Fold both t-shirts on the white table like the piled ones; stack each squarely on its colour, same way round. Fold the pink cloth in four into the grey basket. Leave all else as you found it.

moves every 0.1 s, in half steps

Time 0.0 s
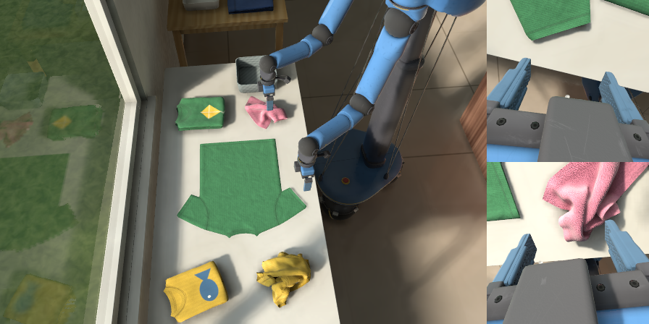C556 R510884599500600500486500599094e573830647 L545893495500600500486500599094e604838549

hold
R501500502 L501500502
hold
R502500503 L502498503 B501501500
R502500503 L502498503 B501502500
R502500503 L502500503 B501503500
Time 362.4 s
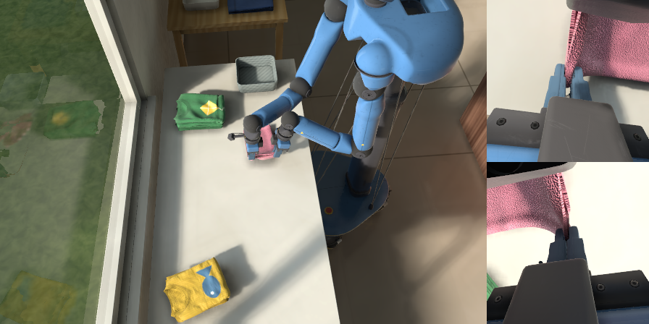C556 R489899530495600499513500401005e546853588 L517899533477597497487500599011e604870519

hold
hold
hold
hold
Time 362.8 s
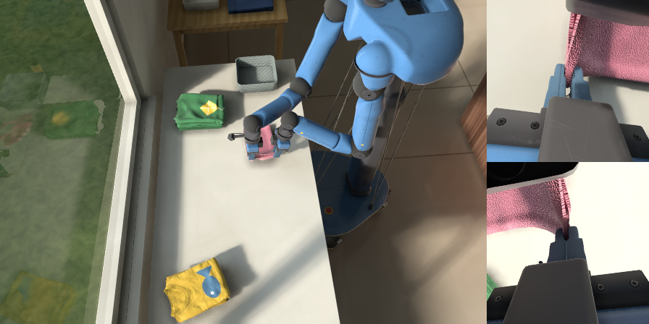C556 R489899529495600499513500401005e546853588 L516900533477597497487500599011e604870519

hold
B500497500
B500487500
L501500502 B500472500
B500459500
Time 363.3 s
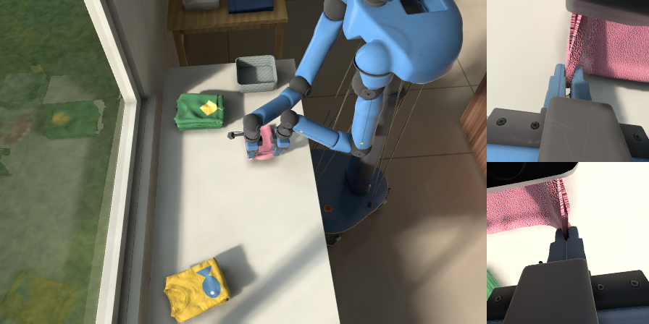C556 R489900533494600500513501401005e545853593 L516900537477597498487499599011e603870525

B500450500
B500446500
B501447500
B501452501
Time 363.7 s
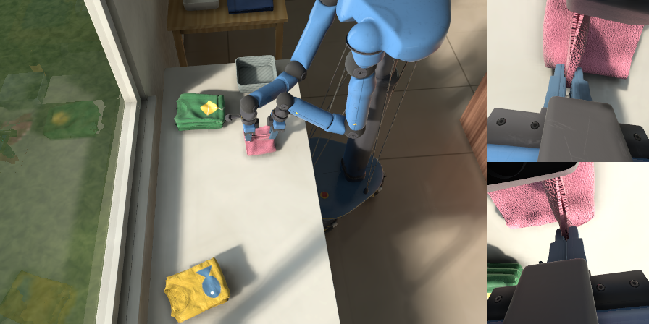C556 R485899559495600499512500401005e542853616 L513899562477597496487501599011e600870547

R500502493 B500461501
B500473500
B500486500
hold
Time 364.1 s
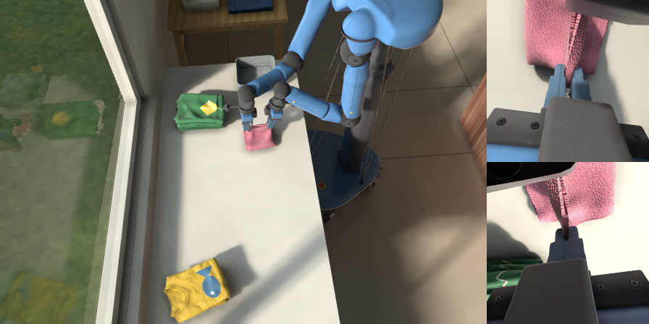C556 R483899571495600499513500401005e540853629 L511900574477597496487501599011e598870560

hold
hold
hold
hold
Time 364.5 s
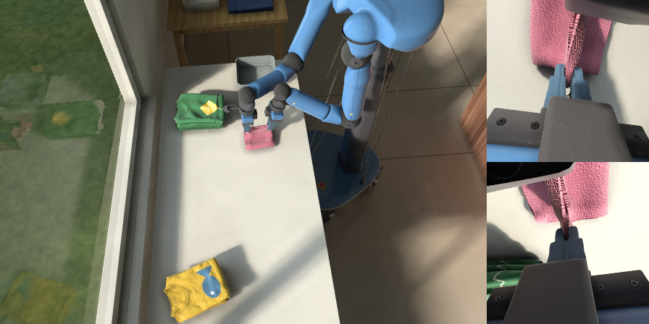C556 R484900569495600500513500401005e540853628 L511900573477597497487500599011e598870560

B500500500
R501506509497500499500 L499506510497500499500
R501514513495500499500 L499514514495500499500
R498520517494500497500 L497520518495500499500
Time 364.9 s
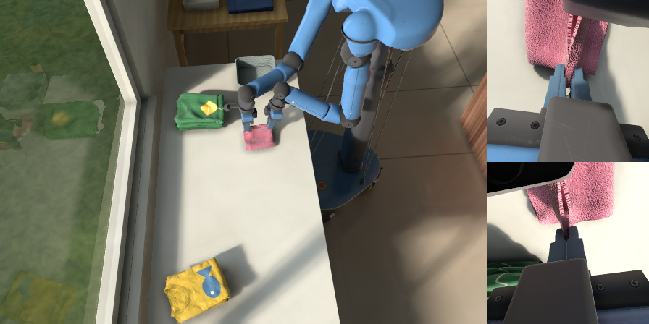C556 R484901572495600497513498401005e541854631 L511901575477597495487502599011e598870560

R497522523494498497500 L497522523494500497500
R498528524491498496500 L496526525492500498500
R498530520491500496500 L497528523492498498500
R498532517491500496500 L498530517492498495500
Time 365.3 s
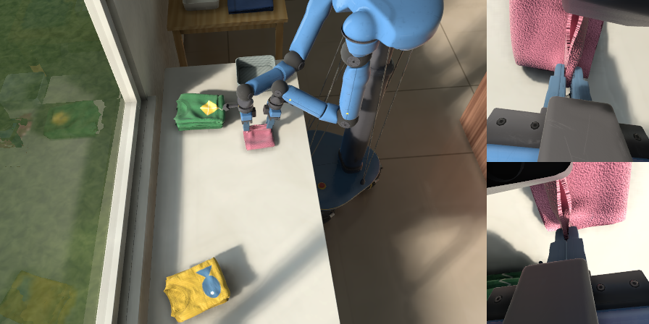C556 R483907576498600492513492401005e542857636 L510907580479597489486508599011e595870560

R498530513491500496500 L498530513492500495500
R500528512492500495500 L499528510494500497500
R499522510495500496500 L500522507496500498500
R499512503496500498500 L500512504499500498500
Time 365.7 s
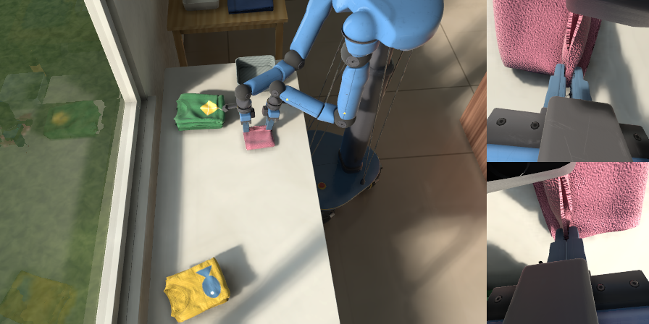C556 R483913579501599487513487402005e542858639 L510913582482597484486514598011e593870560

L501504502499500498500
hold
hold
R500500500503500501515 L499500498503500501510
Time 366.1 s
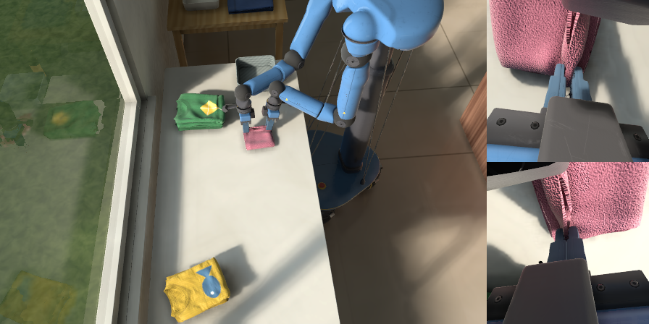C556 R483913579502599486513486402005e542858639 L510914582483597484486514598011e592870561

R500500500503500501521 L499498498503500501514
R500500500503498501500 L500498500503500501500
R500500500503498501529 L500500500504500500523
R500500500503500501500 L500500500504500500500
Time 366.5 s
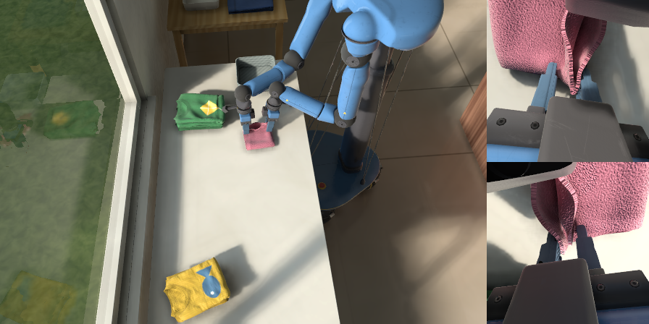C556 R483914579501599489513489402032e542858638 L510914582483598486486511598034e593870560

R501500502504500500500 L501498502505500501500
R501500506507500500500 L501498506505500501500
R499498510508500502500 L499500510507500500500
R498498517508500502500 L497500518508500502500
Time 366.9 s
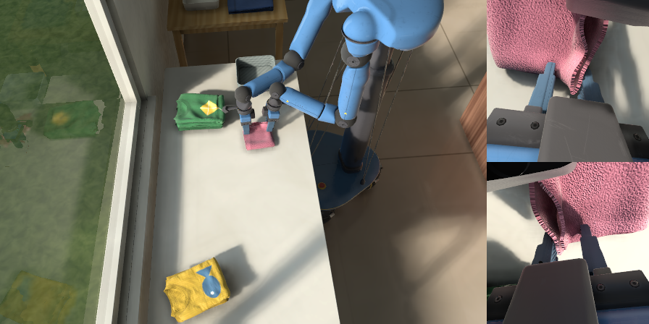C556 R483914580501600493513493401034e542857637 L510913583482598490486508599034e593870560

R498500524507500500500 L495500524508502502500
R497500530507500500500 L496500528507502500500
R496500528507500500500 L497500530507500500500
R497500518 L500498519
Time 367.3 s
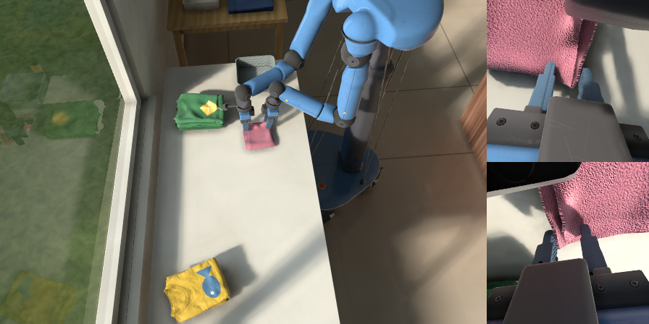C556 R482914585500600498513498401034e542858639 L509914588481598496487502599034e592870561

R499500505503500501500 L500498504503500501500
hold
hold
R500484500500500500503 L502486499500502500503
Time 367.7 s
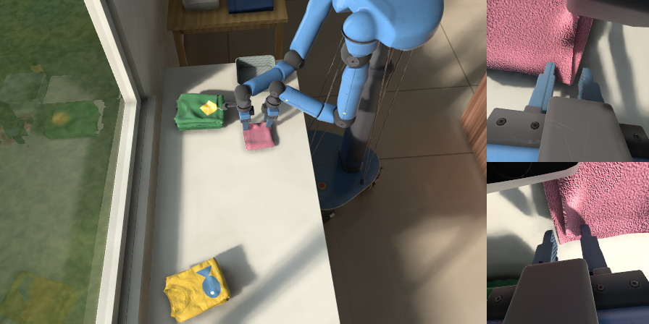C556 R482914586500600500513500401034e542858639 L509913590481598498486500599034e592870561

R500468500499500503505 L503470501500502500504
R500464496 L502466499
R500468493501502502506 L501468495501500502506
R502474483504502502500 L503474482503500501500
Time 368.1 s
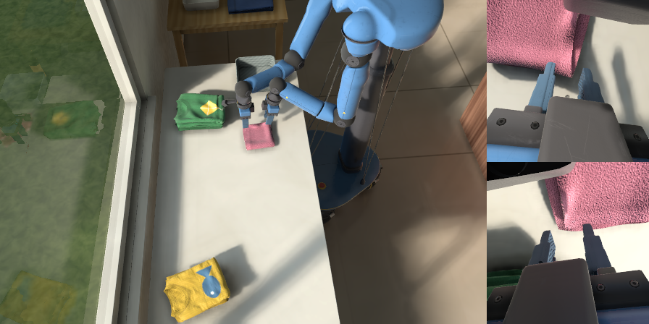C556 R482907586498600500513500401040e542858638 L509907589480598498487499599034e592870561

R504480467505500501500 L505482469506500499507
R507484452507500500500 L507486452508500498500
R508486442509500499500 L507488440507502496500
R508490439509500499500 L507490438509502495500
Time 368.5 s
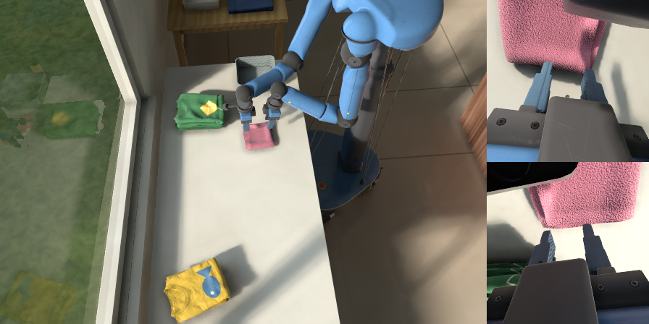C556 R483903576498600505513506401040e540853630 L510903580482598503488494599041e595870560

R507496440508500502503 L508496442509500495500
R507502445507500500500 L506504448509500495500
R507508452507500500500 L505508453508502493500
R505514458507500500500 L505514458508500493500
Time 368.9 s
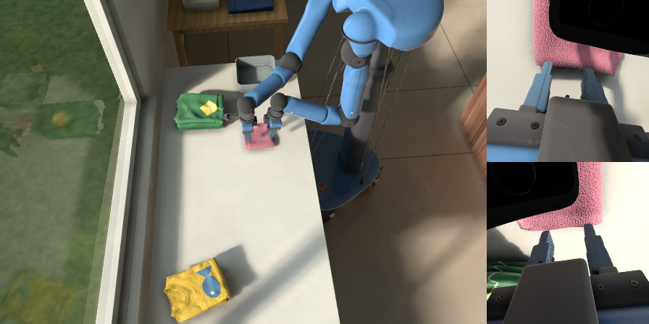C556 R484904564497599512513512402043e537844619 L512904568486598511489488599041e596870561

R505518462507500500500 L503518461508500493500
R504518467506500499500 L504520467506500494500
R505516474504500500500 L503516473504500495500
R503508485 L503510485
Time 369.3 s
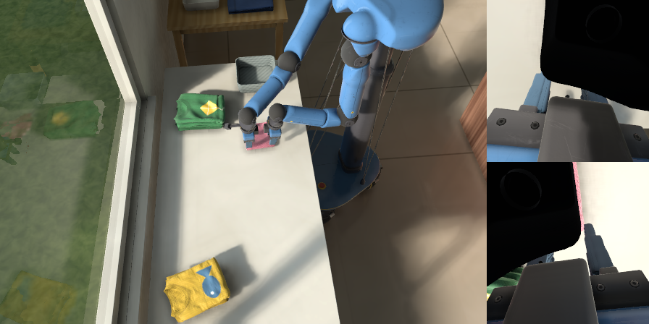C556 R486908557498599517513517402043e534834610 L513908560490598516488483598041e595870562

R501502495500500500500
L501500502500500500500
hold
R501502502 L500500500
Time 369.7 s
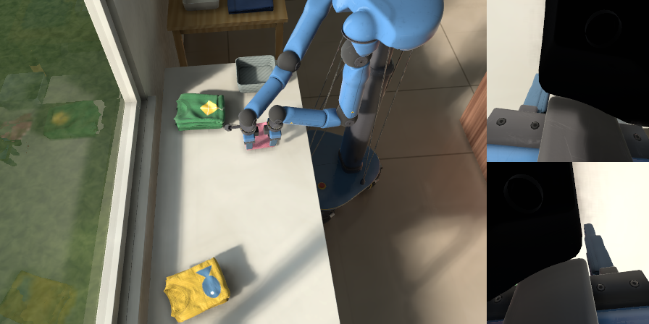C556 R486908556498599517513517402043e533833609 L513908560491598516488483598041e595870562

R499516503 L499514503
R500530504 L500528507
R500534504 L499534510
R501532506 L498532508
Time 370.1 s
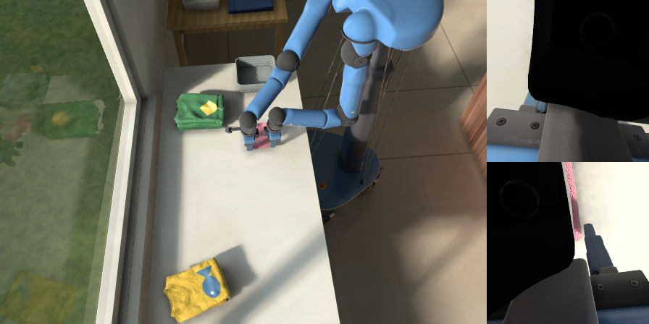C556 R486913557498598517513517402043e532831608 L513913561491598516488483598041e596870562

R499518503 L500520504
R500506500
hold
hold
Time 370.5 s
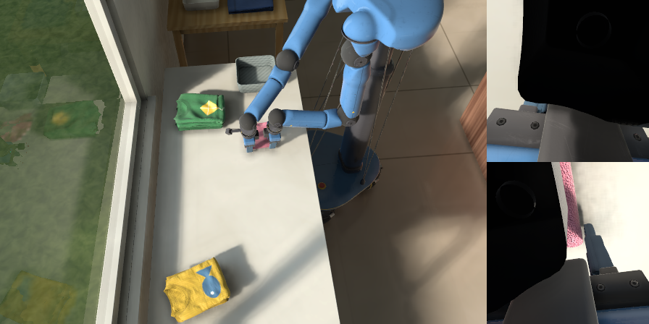C556 R486916557498599517513517402043e532830607 L513916561491598516488483598041e596870562

hold
R501502502 L500502500
L498504501
R500502500 L498506501
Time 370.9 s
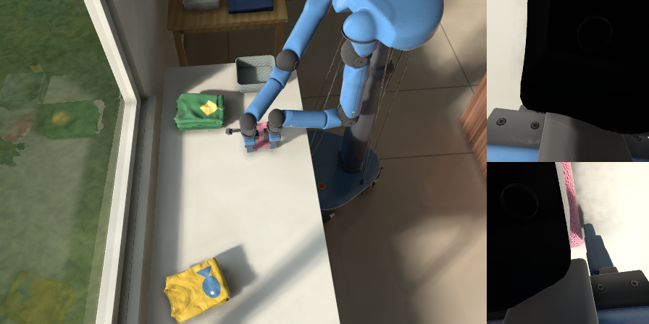C556 R486916557498599517513517402043e532830607 L512916562491598516488483598041e596870562

R500504500 L499506503
L501506502
hold
R498502501 L500504500
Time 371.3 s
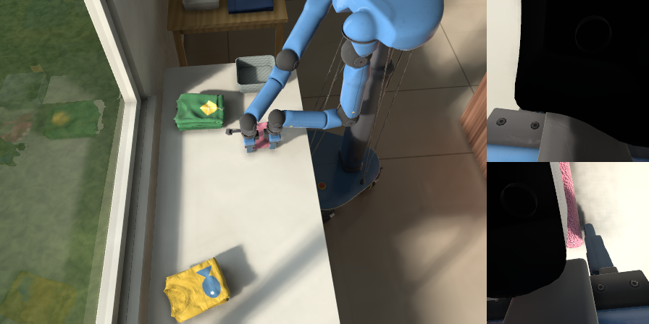C556 R486917557498599517513517402043e531829607 L512917562491598516488483598041e597870562

R499504503500500500495 L500504500500502500496
L499504503
R500502504500500500490 L500502504499500498492
R499502505 L500502504
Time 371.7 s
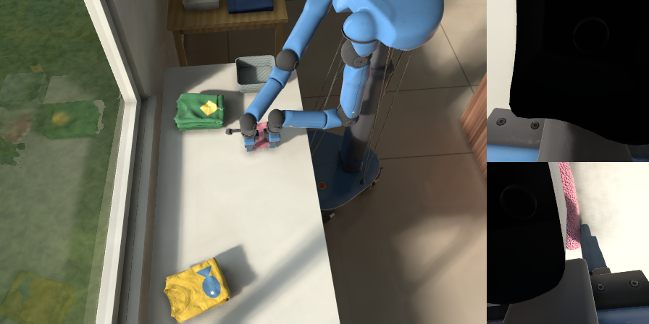C556 R486917558498598517513517402033e532830607 L512917562491598516488483598033e596870562

R499504505500500500492 L500504504500500500490
R499504505 L499504505
R500504504500500500495 L500504504499500498497
R499504505 L500504504
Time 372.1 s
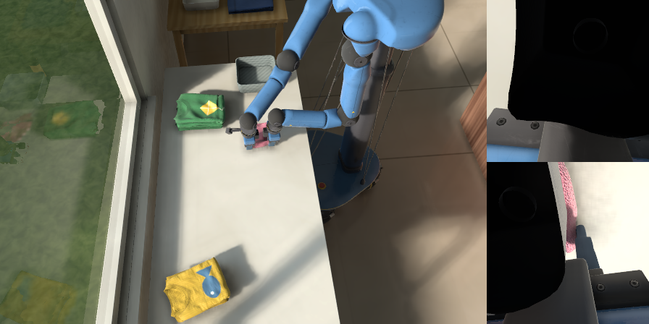C556 R486917559497598518513518402022e532832609 L512917563491598516488483598022e596870562

R499504505499500498493 L500504504499500498494
R499504505 L500506507
R499506505498500501492 L501506506500500500494
R499506505 L500506504
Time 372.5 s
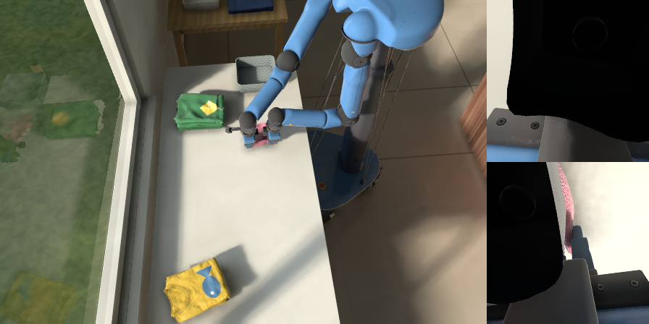C556 R486916560497598517513517402014e533834610 L512917564490598516489483598014e596870562

R499506505500500500493 L501506506501500497493
R498506508500500500493 L502506508501500497493
R499506510500500500494 L502508508501500497495
R498506508500500500494 L501506506501500497495
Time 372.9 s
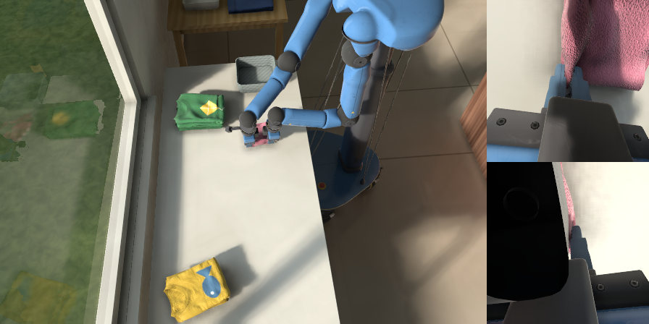C556 R486916561498598517513517402012e533836612 L511917565490598517488482598010e596870562

R499504505500500500494 L503506505499500498495
hold
hold
hold
R498502501 L503502501
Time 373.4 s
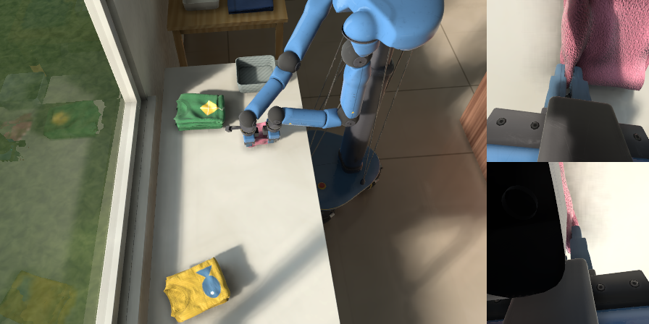C556 R486916561498598517513517402012e534837612 L512917566490598516489483598010e596870562

R498488501e500484500 L503490501e498484501
R499472503e501468502 L503474501e498466501
R498456501e502460503 L501458502e497456499
R498448501e502462503 L501450502e497458499
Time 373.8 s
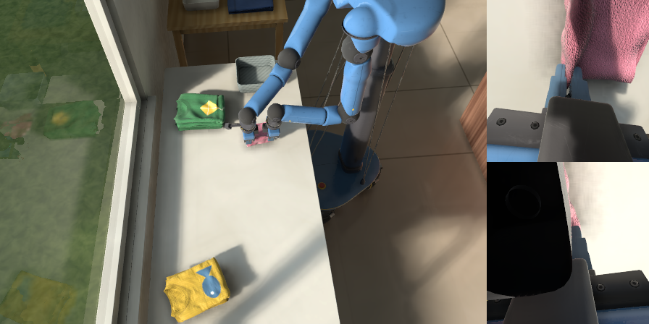C556 R485910561498598517513517402011e534831613 L511911566491598516488483598009e596864562

R500450500e501462502 L503452501e498458501
R500458500e500458500 L503460501e500460500
R500464500e498456497 L503466501e500460500
R499474498e497452495 L502476499e500460500
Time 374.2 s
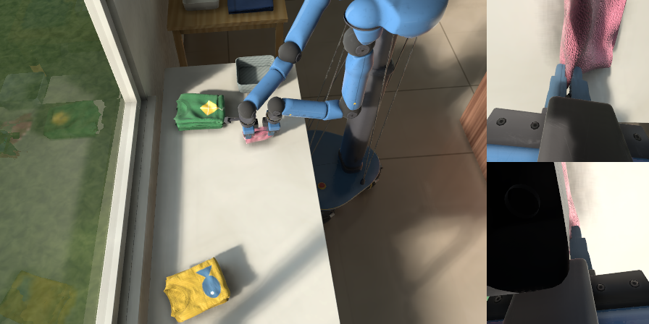C556 R486900562498598517513517402011e534823613 L512901566491598516488483598009e596855562

L500490500
hold
L503500501
R498498501
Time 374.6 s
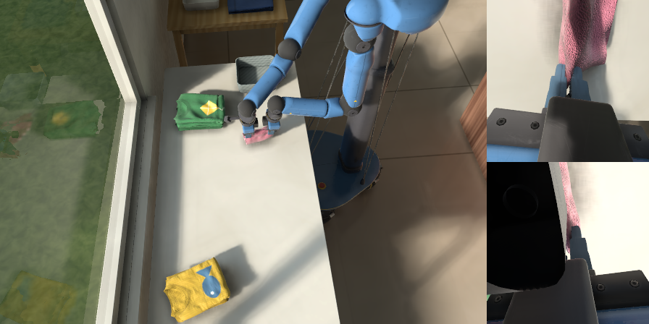C556 R485899561498598517513517402011e534819612 L512900566490598516488483598009e596853562

hold
hold
R497494502493504500500 L500492500495502499500
R496486505487508498500 L499486498489506497500
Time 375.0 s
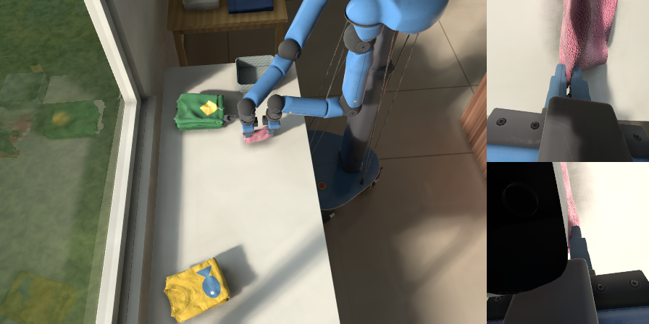C556 R485898562499599514511514402011e534821614 L512899566491599514489485598009e596853562

R493482509485510497500 L496482498485510497500
R494480510483512498500 L497480499482510497500
R494480513480514498500 L496478500482512497500
R493478516480516498500 L496478500480514498500
